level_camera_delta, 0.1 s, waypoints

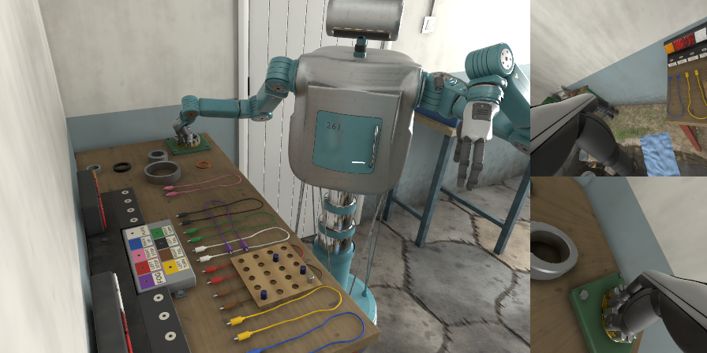R -324 683 1529, 16 96 21, -71 -3 70, 3, tips 16 34 124, 16 60 125, 7 45 63. L 413 363 705, 0 100 0, 30 0 95, 96, tips 15 12 123, 21 -106 124, 4 -106 125. Base. Camera 1578, 1 49 87, 100 -3 0

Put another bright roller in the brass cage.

R500500500500500500505t501496500i500503500m500499501 L500499501 B500500500
